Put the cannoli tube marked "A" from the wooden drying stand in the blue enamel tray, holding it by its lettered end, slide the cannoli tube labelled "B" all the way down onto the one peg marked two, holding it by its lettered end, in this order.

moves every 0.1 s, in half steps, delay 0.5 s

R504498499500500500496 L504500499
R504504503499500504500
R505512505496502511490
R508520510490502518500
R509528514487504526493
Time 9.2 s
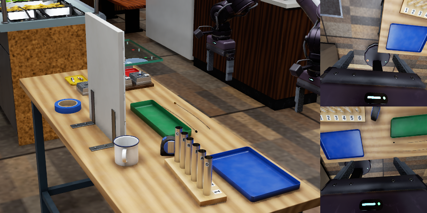C522 R552649691500600500453500588110e617570733 L608643586500600500453500588110e681573570

R509534514486504532500
R512534513486504532493 L502498500
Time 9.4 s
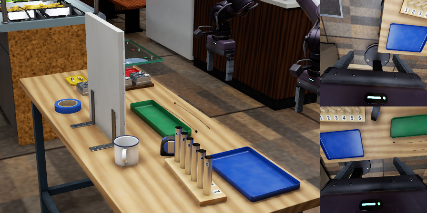C522 R552649691499600500453499588110e617570733 L608643586500600500453500588110e681573570

R512532513486504530500
R510532512486504532486
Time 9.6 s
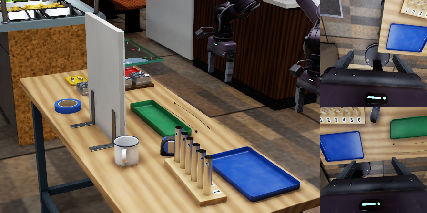C522 R553651692494600498454499589100e618571737 L608644586500600500453500588110e681573570

R510530512486504530500
R508526510489504526500e518582553
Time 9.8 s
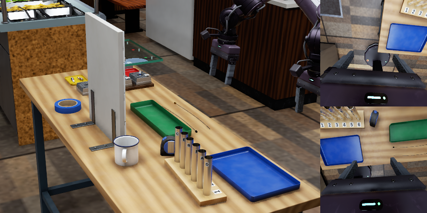C522 R553655693483598493455499589093e620575747 L608643586500600500453500588110e681573570

R509522506491504523493e519566538
R508520500491502525500e529538528
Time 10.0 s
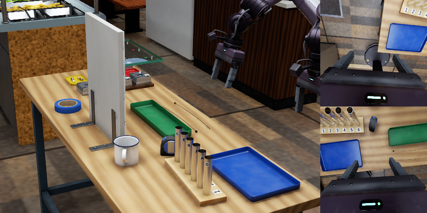C522 R555658695471595487457499590086e623581758 L608643587500600500453500588110e681573570

R505518495489502526496
R504518478490502520500
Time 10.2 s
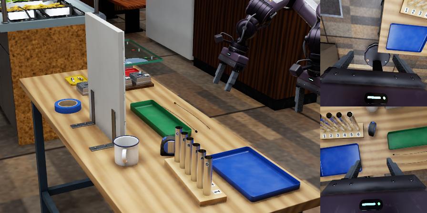C522 R555662696460590483458499591072e626590767 L608643586500600500453500588110e681573570

R501522451494502511495
R496520446497502504500
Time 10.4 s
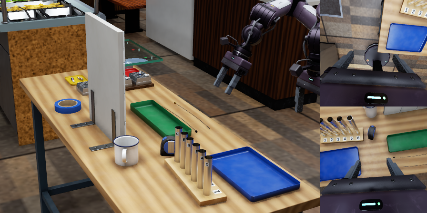C522 R556665697451585479460499592066e628600773 L608643587500600500453500588110e681573570

R494512460e431666468
R498504471
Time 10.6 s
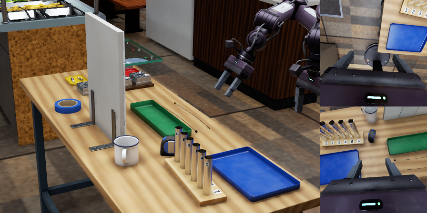C522 R556667697443579476460499592061e631605777 L608643586500600500453500588110e681573570

R502498468502500500500
R503498466502500498500e451556448
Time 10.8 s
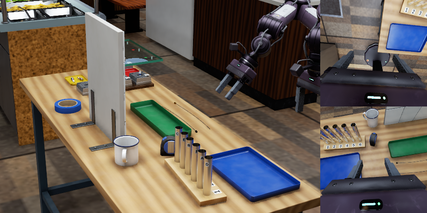C522 R557669693438574474461499592056e634605778 L608643586500600500453500588110e681573570

R499498465e461514462
R495498462500500498491e462492464
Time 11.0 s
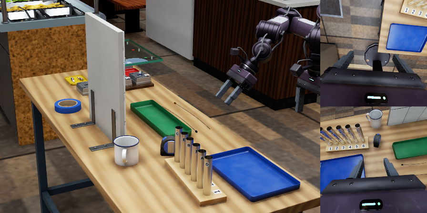C522 R555672687437573474462500592056e625619776 L608643586500600500453500588110e681573570

R493500454500500498500e457480461
R494500448500500498500e454474452
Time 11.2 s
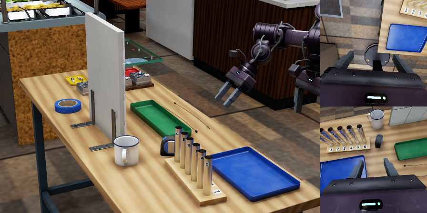C522 R555672684437574474462500592056e620634772 L607644587500600500453500588110e681573570

R494498446502500498500e455474450
R491500431502500498500e450470435
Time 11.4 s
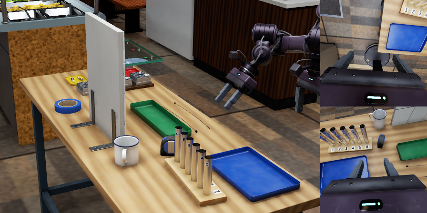C522 R555672680438574474462500592056e614641767 L608643586500600500453500588110e681573570

R489500410501500496490e443470415
R487502400501500496500e448468404
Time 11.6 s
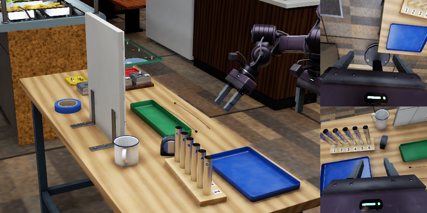C522 R554672676439575474462500592056e611640763 L608643586500600500453500588110e681573570

R488502398503500496500e455462399
R487502400503500496500e465454399
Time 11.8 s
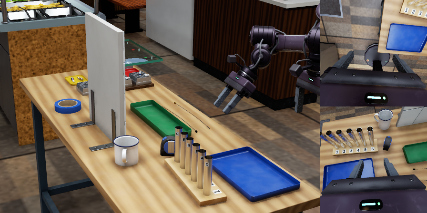C522 R553672670439575475462500593049e605637759 L608643586500600500453500588110e681573570

R487502400501500496500e475450399
R487500402501500496500e485446399
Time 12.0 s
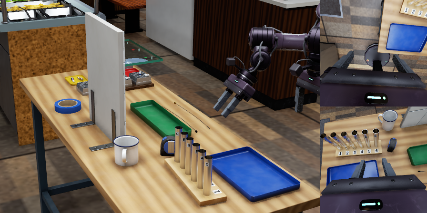C522 R551673662440576475462500592040e600634752 L608643586500600500453500588110e681573570

R488498404501500496497e494458399
R490500418501498496500
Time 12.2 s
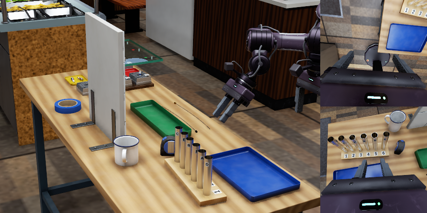C522 R549673650441577476462500593037e594630741 L608643586500600500453500588110e681573570

R494502440
R498500467
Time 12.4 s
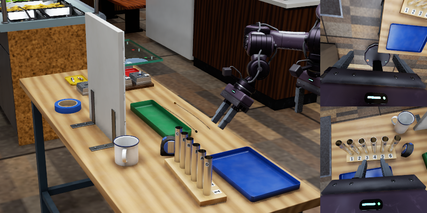C522 R547674639443579477462500593037e590625730 L608644586500600500453500588110e681573570

R502500488498500500500
hold
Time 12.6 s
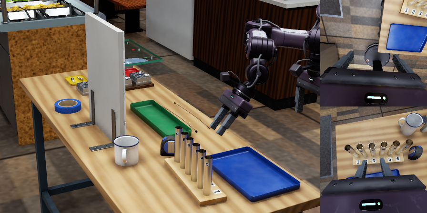C522 R545674628444580478462499593037e588619719 L608643586500600500453500588110e681573570

R504498503
hold
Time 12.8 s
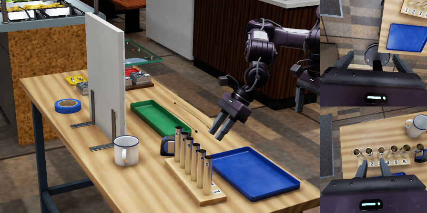C522 R544674619445581478462499592034e588616709 L608644586500600500453500588110e681573570

hold
hold
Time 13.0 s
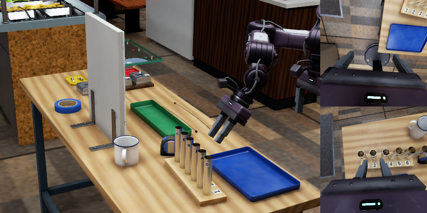C522 R543674616445581478462499592034e588616705 L608644586500600500453500588110e681573570

hold
hold
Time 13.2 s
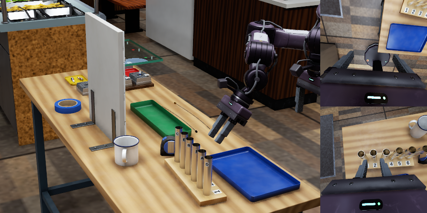C522 R544674616445581478462500592034e588616705 L608643586500600500453500588110e681573570

R504498503
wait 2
R493512496
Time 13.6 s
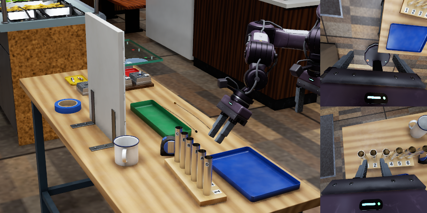C522 R544674616445581477462500592034e588616705 L608643586500600500453500588110e681573570

R481526492
R478534489
R476532489
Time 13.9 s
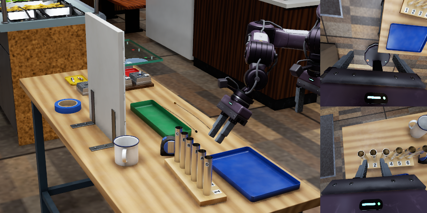C522 R544674617445581477462500592034e588616705 L608643586500600500453500588110e681573570

R479532492
R481528492500500500500
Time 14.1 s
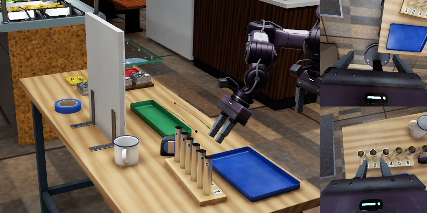C522 R543674617445581477462500592034e588616705 L608643586500600500453500588110e681573570

R485526495
R487522495
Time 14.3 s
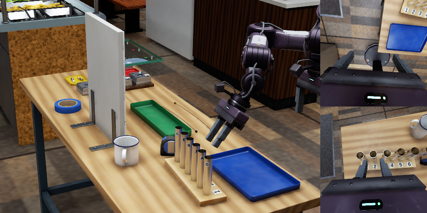C522 R541678615445581478462500592034e588618704 L608643586500600500453500588110e681573570

R493514496
R496506497
